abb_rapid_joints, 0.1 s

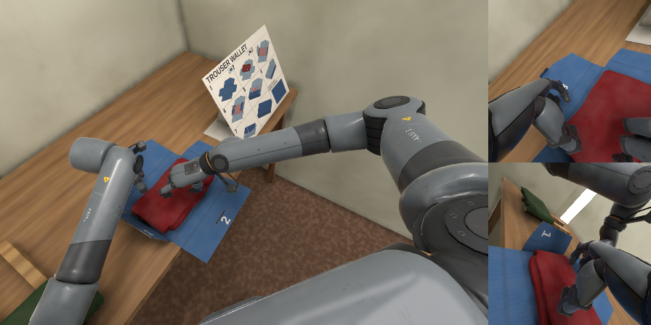R joints 56 47 -84 101 101 -14 -48, 501 43 71, 14 33 -94, 6 94 34, 29, tips 17 15 108, 27 78 109, 6 44 75, -13 40 66. L joints 17 15 -23 96 13 -87 50, 563 142 83, -26 -24 -94, -91 -26 32, 29, tips 17 -15 108, 27 -77 109, 6 -44 75, -13 -41 67. Torso joints 744. Base. Camera 119 -24 689, 55 -20 -81, -34 -94 0
T_ROB_R: MoveAbsJ [56.2,46.7,-84.1,100.8,101.4,-14.4,-48.4], vmax, fine, tool0;
T_ROB_R: g_MoveTo 28.9;
T_ROB_R: Set_thumb [17.5,15.3,107.9];
T_ROB_R: Set_index [26.8,77.5,108.6];
T_ROB_R: Set_middle [5.6,44.0,75.1];
T_ROB_R: Set_ring [-13.1,40.3,66.4];
T_ROB_L: MoveAbsJ [17.4,15.2,-23.2,96.3,13.3,-86.9,49.6], vmax, fine, tool0;
T_ROB_L: g_MoveTo 29.1;
T_ROB_L: Set_thumb [17.1,-15.1,107.7];
T_ROB_L: Set_index [26.8,-77.5,108.8];
T_ROB_L: Set_middle [5.6,-43.8,75.0];
T_ROB_L: Set_ring [-13.1,-40.7,67.1];
Set_torso [743.8];
Set_base [0.0,0.0,0.0];

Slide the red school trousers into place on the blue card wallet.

T_ROB_R: MoveAbsJ [50.5,47.0,-75.9,101.4,108.8,-24.9,-63.7], vmax, fine, tool0;
T_ROB_R: Set_thumb [17.3,15.0,107.7];
T_ROB_R: Set_index [26.8,77.6,108.6];
T_ROB_R: Set_middle [5.6,44.3,74.7];
T_ROB_R: Set_ring [-13.1,40.2,65.9];
T_ROB_L: MoveAbsJ [18.4,13.9,-22.5,92.7,13.2,-86.0,52.1], vmax, fine, tool0;
T_ROB_L: g_MoveTo 28.8;
T_ROB_L: Set_thumb [17.5,-14.9,107.6];
T_ROB_L: Set_index [26.6,-77.5,108.9];
T_ROB_L: Set_middle [5.6,-43.3,74.8];
T_ROB_L: Set_ring [-13.1,-40.7,67.5];
Set_base [0.1,0.0,0.0];
